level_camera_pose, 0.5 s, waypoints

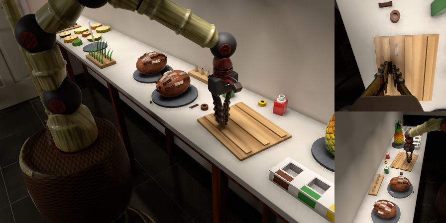R 140 605 831, 0 100 0, 90 0 44, 11. Base. Camera 1510, -6 55 83, 99 11 0
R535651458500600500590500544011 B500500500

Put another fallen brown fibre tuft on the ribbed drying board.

R534653458500600500590500544009
